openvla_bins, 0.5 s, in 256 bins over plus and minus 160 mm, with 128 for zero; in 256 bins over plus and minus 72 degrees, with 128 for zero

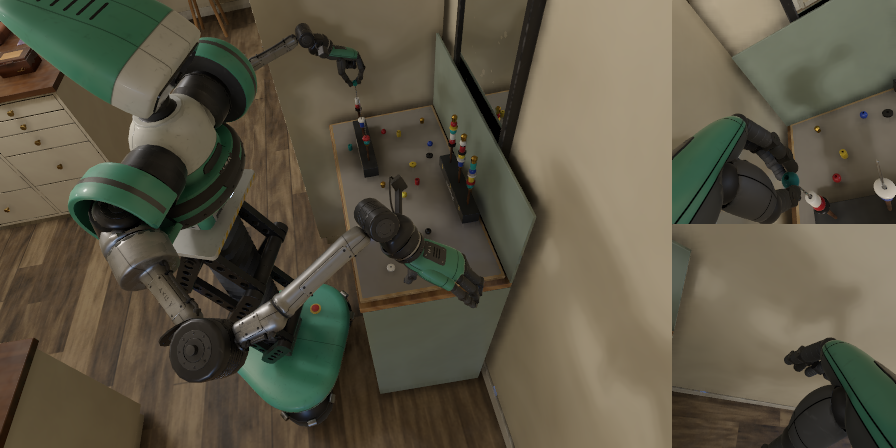R 193 109 783, 14 60 78, 96 10 -25, 96, tips 15 -12 123, 21 106 124, 4 106 125, -13 107 122, -28 104 102. L 62 -471 1400, 29 66 69, -90 43 -3, 10, tips 15 -32 124, 23 -57 125, 7 -57 125, -10 -43 56, -22 -42 51. Base. Camera 1865, -14 -60 -78

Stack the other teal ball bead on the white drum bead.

128 128 128 128 128 128 255 128 128 128 128 128 128 128 128 128 128 128 128 128 128 128 129 131 132 128 128 128 0 128 128 128 128 128 128 128 128 128 128 128 128 128 128 128 128 128 128
